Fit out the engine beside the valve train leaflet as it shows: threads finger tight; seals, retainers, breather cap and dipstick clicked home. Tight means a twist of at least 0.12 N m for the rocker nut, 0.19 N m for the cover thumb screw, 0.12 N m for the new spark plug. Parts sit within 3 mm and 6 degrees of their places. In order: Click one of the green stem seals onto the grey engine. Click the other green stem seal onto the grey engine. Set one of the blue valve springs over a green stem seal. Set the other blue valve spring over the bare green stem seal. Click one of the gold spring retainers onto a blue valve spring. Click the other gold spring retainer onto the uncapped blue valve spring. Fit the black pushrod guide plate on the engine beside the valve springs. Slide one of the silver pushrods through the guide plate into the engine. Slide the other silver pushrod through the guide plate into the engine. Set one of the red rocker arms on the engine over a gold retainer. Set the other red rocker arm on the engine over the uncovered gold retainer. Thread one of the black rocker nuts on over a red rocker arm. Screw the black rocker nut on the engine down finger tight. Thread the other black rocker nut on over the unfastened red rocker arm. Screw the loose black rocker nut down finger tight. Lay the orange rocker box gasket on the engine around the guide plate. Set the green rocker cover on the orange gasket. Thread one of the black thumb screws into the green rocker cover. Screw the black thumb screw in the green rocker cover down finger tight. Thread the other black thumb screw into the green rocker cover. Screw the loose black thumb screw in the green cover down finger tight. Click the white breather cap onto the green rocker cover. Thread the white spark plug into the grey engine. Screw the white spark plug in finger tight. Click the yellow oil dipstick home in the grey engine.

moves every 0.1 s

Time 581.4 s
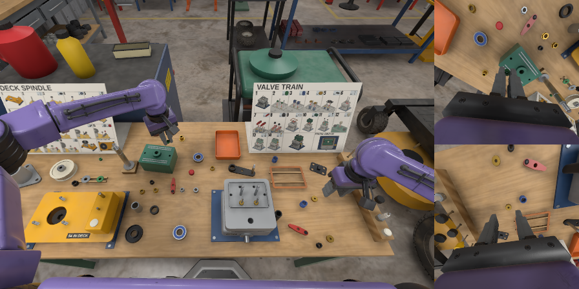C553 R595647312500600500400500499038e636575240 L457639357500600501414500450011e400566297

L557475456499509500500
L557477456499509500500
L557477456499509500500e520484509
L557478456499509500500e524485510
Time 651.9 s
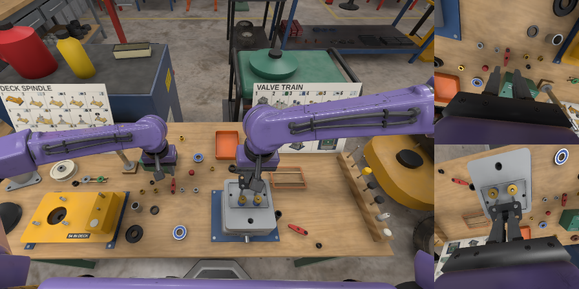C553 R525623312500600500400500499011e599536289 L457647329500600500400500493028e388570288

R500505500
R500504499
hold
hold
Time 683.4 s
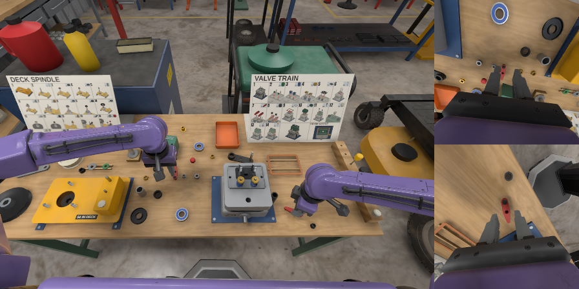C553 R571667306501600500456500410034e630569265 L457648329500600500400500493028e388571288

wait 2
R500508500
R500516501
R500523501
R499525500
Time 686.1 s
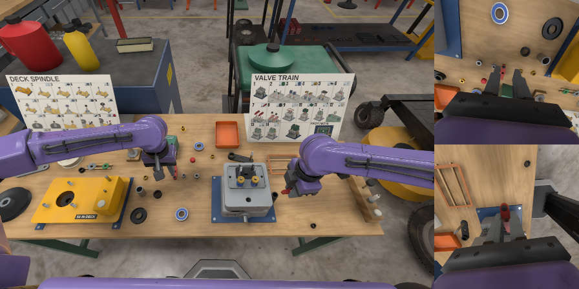C553 R558640311500600500518500402018e627559269 L457647330500600500400500493028e388570288

R458445516499439500500
R457449517500436500500
R455452518500434500500
R453456519500435501500e468483532
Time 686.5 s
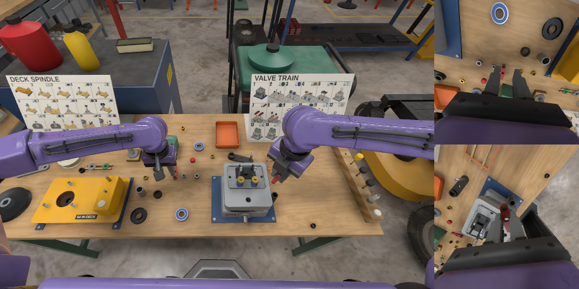C553 R545624317501600500576499435018e619551278 L457647330500600500400500493028e388571288

R453465518499439501500e468490532
R457476516500445501500e469498530
R467493512500455501500
R479507508500466501500
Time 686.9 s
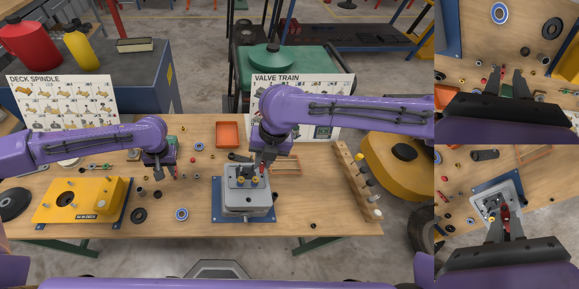C553 R532617321501600500599499488018e609549288 L457647329500600500400500493028e388570288

R489514504500479501500
R496514502
R499511501
R500507500
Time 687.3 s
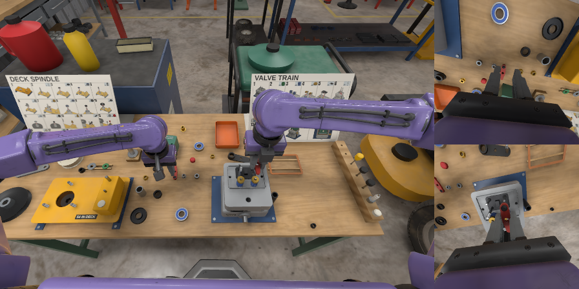C553 R530621322500600500600500501018e607552291 L457647330500600500400500493028e388570288

hold
hold
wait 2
R500502500
R500505500
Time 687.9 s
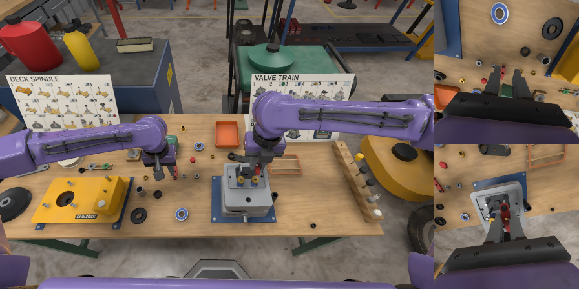C553 R530622322500600500600500501018e607552291 L457647330500600500400500493028e388570288

R499507500500499500500
R499507500
R500507500
R500507499
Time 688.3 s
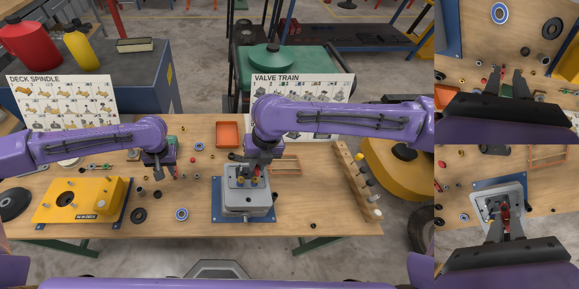C553 R530624322500600500600500502018e607553291 L457647329500600500400500493028e388570288

hold
hold
R500501500
hold
hold
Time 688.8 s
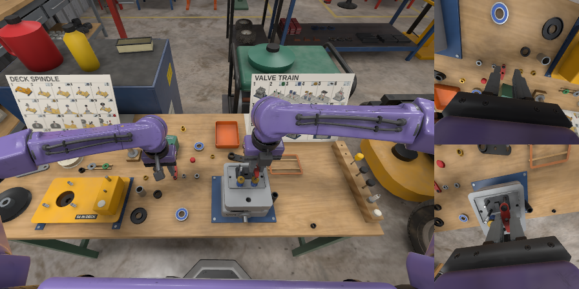C553 R530625322500600500600500502018e607554292 L457647330500600500400500493028e388570288

hold
R500506500
R500511500
R500514500
R500512500
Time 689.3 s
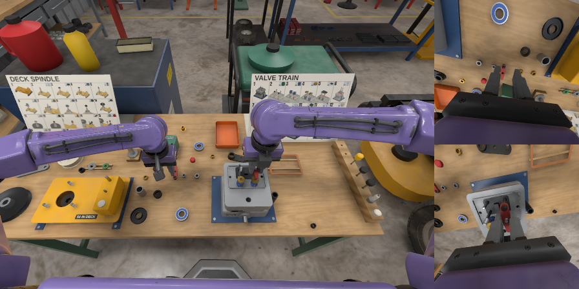C553 R530628322500600500600500502018e606555292 L457647330500600500400500493028e388570288

R500508500e500507502
R500505500
hold
hold
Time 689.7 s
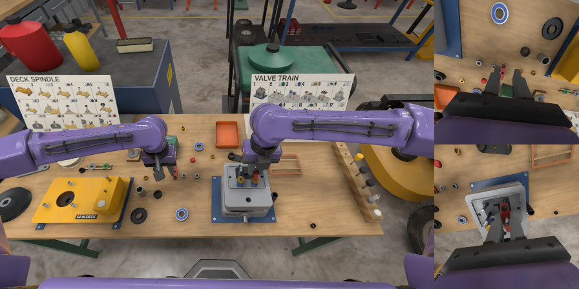C553 R530630322500600500600500502018e607557293 L457647330500600500400500493028e388571288

hold
R501502499500500499510
hold
hold
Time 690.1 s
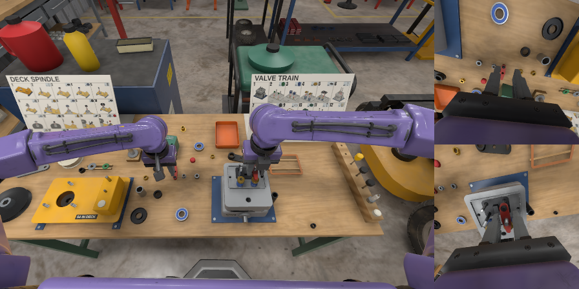C553 R530631322500600500600500502028e606557293 L457647329500600500400500493028e388571288

hold
R500498500 L500501501
R500491500 L500507508
R500482500 L500515517
R502472500 L500528531500499500500
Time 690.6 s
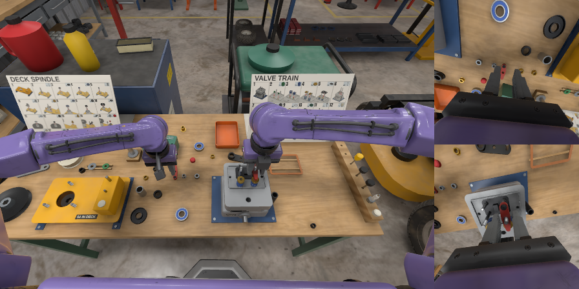C553 R530629322501600500600499502028e606556293 L457649332500600500400500493028e389571289

R506467499500499500503 L500537540e520520517
R515471497500498500500 L500542540
R527480495500496500500 L500540532501499500500
R541494493500495500500 L500532519
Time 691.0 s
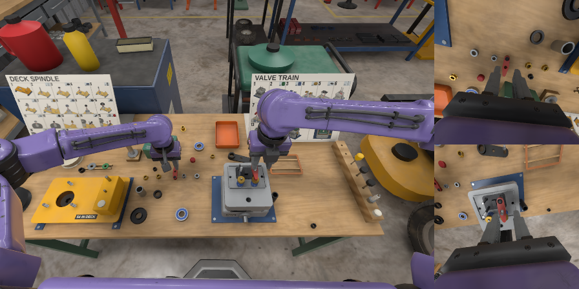C553 R534619321500600500600500504031e610551288 L458660343500600499400500492028e396577294

R553506490500494500500e541518462 L500522509
R560516489499493500500e543527457 L500513503
R562524488499492500500 L500508501
R562530489499491500500
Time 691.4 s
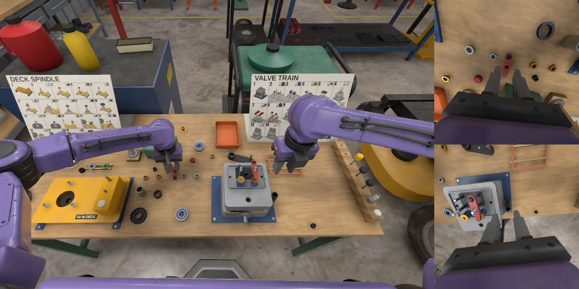C553 R551623319500600500599500511031e623559276 L457666345500600500400500492028e398580296

R560535489500492499500
R558539489500492499500
R555541490500493499500
R552542490500494499500
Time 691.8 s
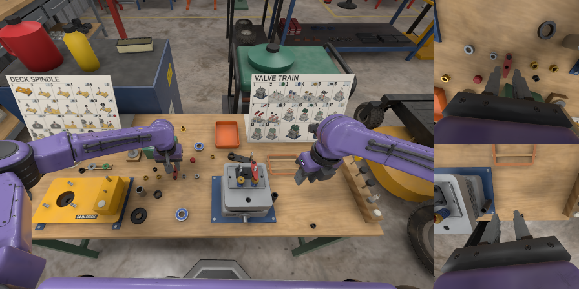C553 R569634316500600500598500520031e631567260 L457667346500600500400500492028e398580296

R548540491500494499500
R539533493500495499500
R529525494500496500500
R518515497
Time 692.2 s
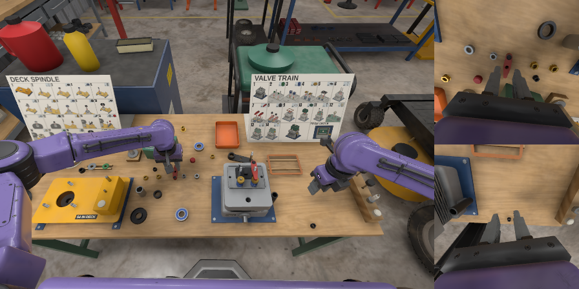C553 R582645314500600500597500526031e634571250 L457667346500600500400500492028e398580296

hold
hold
hold
hold
L500508500
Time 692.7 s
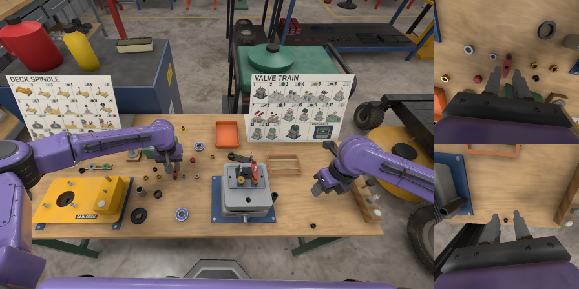C553 R585647313500600500596500527031e635572248 L457667345500600500400500492028e398580296

L500516499e503512500
L500524499e505515501
L500525499
L499520500
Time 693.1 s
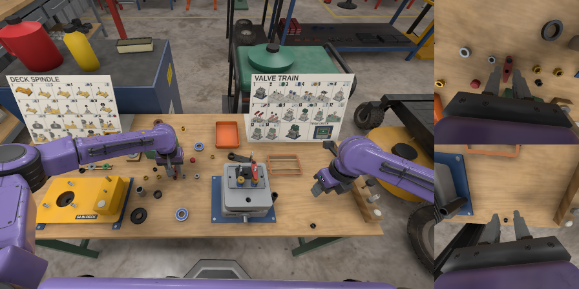C553 R585647313500600500596500527031e635572249 L457673345500600500400500492028e399583296

L499514500
hold
hold
hold
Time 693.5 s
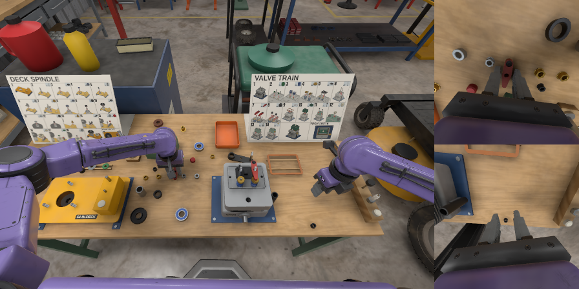C553 R585647313500600500596500527031e635572248 L457676345500600500400500492028e400585296

L500500500500500500472
hold
hold
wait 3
L502489500500506500500
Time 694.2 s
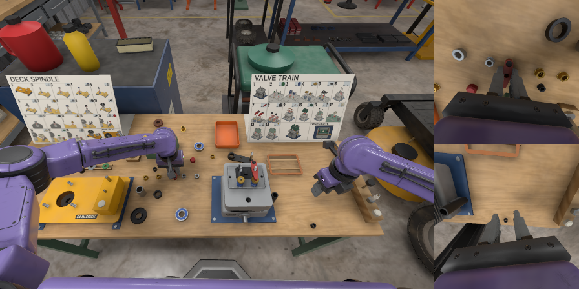C553 R585647313500600500596500527031e635572248 L457676345500600500400500492018e400585296

L505478498500513500500
L514462495500527500500e496486500
L526452490499541500500e500482503
L537447485499554500500e507484507
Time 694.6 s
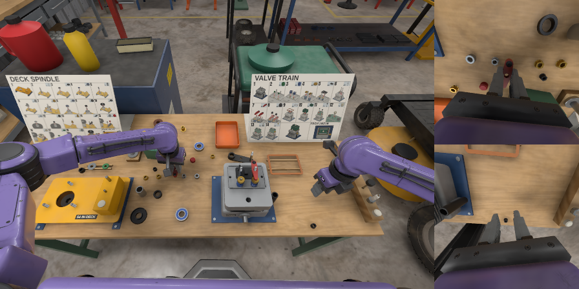C553 R585647313500600500596500527031e635572248 L461667344500600500401500515018e399581296

L546447482499562500500e512483510
L550450481500566500500e517485512
L551453481500568500500e522488514
L549456481500569500500e524489514
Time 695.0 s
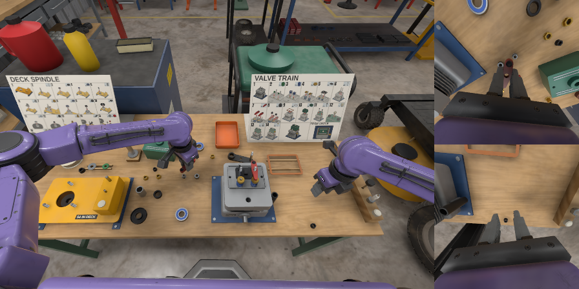C553 R585647313500600500596500527031e635572249 L475651339500600500433500574018e403577300

L546459482500570500500e526491514
L544460483500570500500e527494513
L543461483500570500500e527494512
L544460482500570500500e530495512
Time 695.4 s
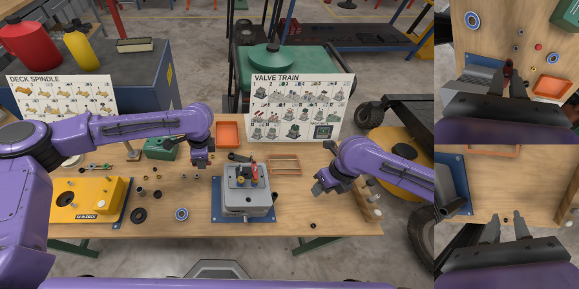C553 R585647313500600500596500527031e635572248 L489638333500600500502500600018e411574304

L546460482500570500500e534495512
L549458481500570500500e539495512
L551457481500570500500e544493512
L552461480500568500500e545497509
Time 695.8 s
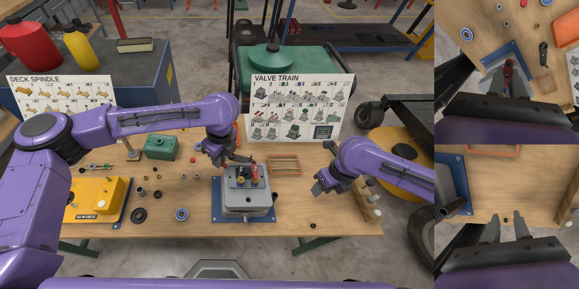C553 R585647313500600500596500527031e635572249 L504625328500600500571500571018e423572308

L549468481500565500500e546499507
L538484485500556500500e537507504
L526499490500544499500e526514502
L514510494500528499500e512517500
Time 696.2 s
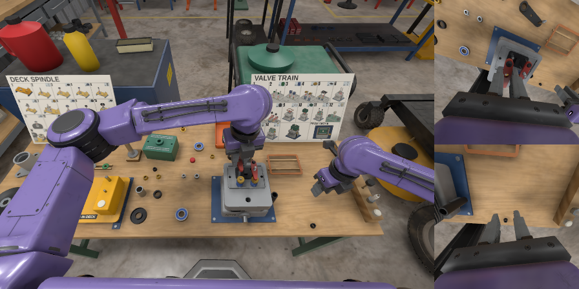C553 R585647313500600500596500527031e634572249 L517618323499600500599501514018e435573310

L505513497500515499500e504516499
Re500498500 L501510499
L500507499
hold
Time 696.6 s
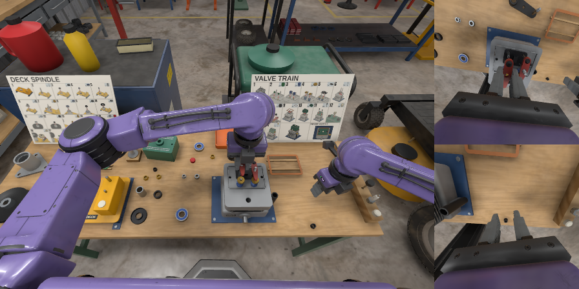C553 R585647313500600500596500527031e635572249 L519622322500600500600500501018e437578310

hold
hold
hold
L500502500
L500504501500499500500
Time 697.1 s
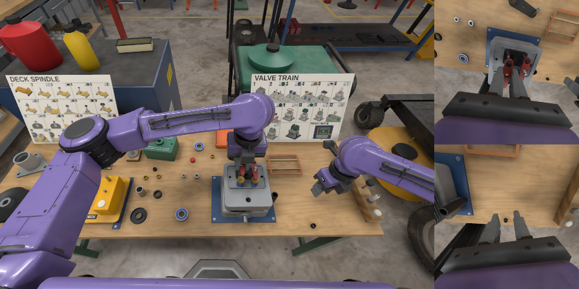C553 R585647313500600500596500527031e635572248 L519622322500600500600500501018e437578310

L500506501
L500507500
L500507500
L499507500
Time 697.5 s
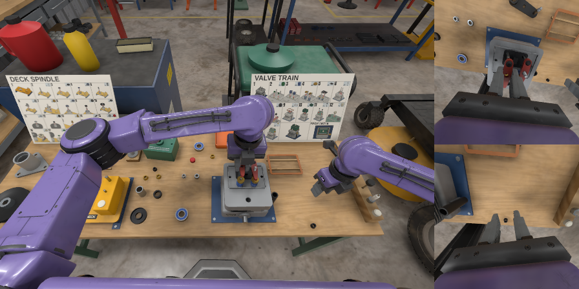C553 R585647313500600500596500527031e635572248 L519624322500600500600500502018e437579309

hold
hold
hold
hold
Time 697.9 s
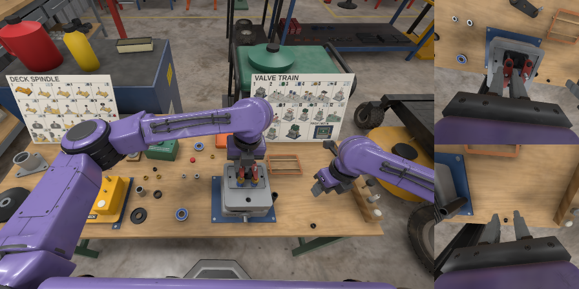C553 R585647313500600500596500527031e635572248 L519625322500600500600500502018e436579309

hold
L500506500
L500511500
L500514500
L500512500
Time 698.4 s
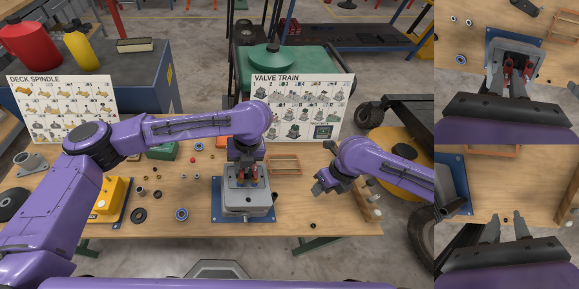C553 R585647313500600500596500527031e635572248 L519628322500600500600500502018e437581309

L500508500
L500505500
L500503500
hold
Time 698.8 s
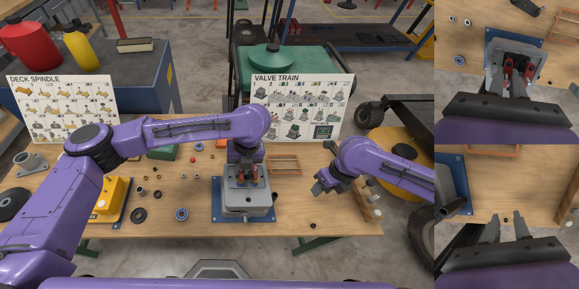C553 R585647313500600500596500527031e635572249 L519630323500600500600500502018e437582309

hold
L500502500500500500510
hold
hold
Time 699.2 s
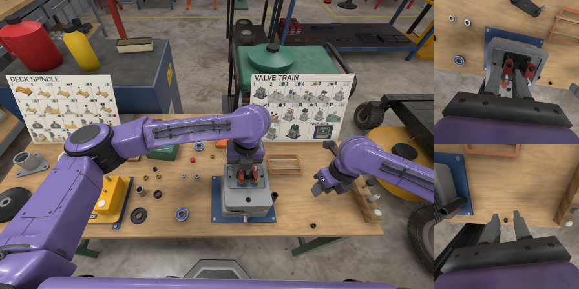C553 R585647313500600500596500527031e635572248 L519630322500600500600500502028e436582309

hold
L500497499
L500488499
L499478500e501487502
